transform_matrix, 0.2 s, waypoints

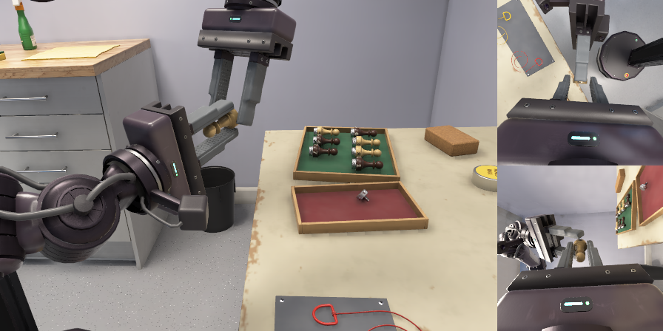R 443 284 192, -14 98 15, -2 14 -99, 26. L 441 298 200, 6 -39 -92, -99 -14 0, 38. Camera 803 -10 350, -67 61 -43, 69 72 -5
right matrix: 0.990 -0.017 -0.137 0.443 0.138 0.145 0.980 0.284 0.004 -0.989 0.146 0.192; gripper: 0.026
left matrix: 0.125 -0.990 0.059 0.441 -0.908 -0.138 -0.395 0.298 0.399 -0.004 -0.917 0.200; gripper: 0.038

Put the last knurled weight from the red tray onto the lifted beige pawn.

right matrix: 0.992 -0.017 -0.127 0.443 0.128 0.157 0.979 0.284 0.004 -0.987 0.158 0.192; gripper: 0.000
left matrix: 0.129 -0.990 0.058 0.439 -0.910 -0.142 -0.391 0.329 0.395 -0.002 -0.919 0.202
